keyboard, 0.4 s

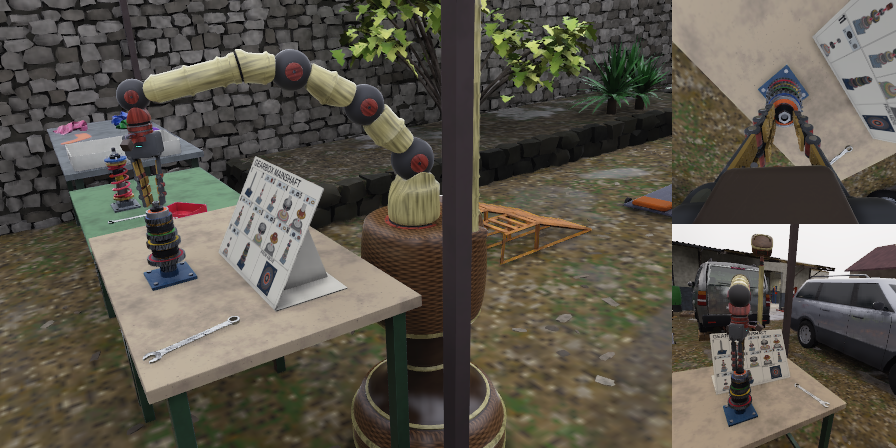R -531 428 1456, 1 100 0, 99 -1 -12, 29. Base. Camera 670, -3 35 94, 100 7 0

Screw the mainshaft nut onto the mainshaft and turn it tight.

> d1 f1 q47
